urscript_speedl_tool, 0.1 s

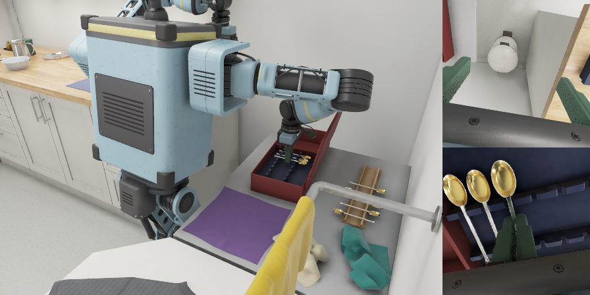R 238 682 1073, 1 100 0, -47 0 -88, 4. L -7 364 1338, 0 100 0, -83 0 56, 110. Base. Camera 750, -1 50 86, 100 2 0

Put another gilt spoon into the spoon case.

speedl(in_tool([-0.001, 0.000, 0.015, 0.00, 0.00, 0.00]), a=5) # right
rq_move(246) # right
speedl(in_tool([0.000, 0.000, 0.000, 0.00, 0.00, 0.00]), a=5) # left
rq_move(0) # left
set_base([0.000, 0.000, 0.00])
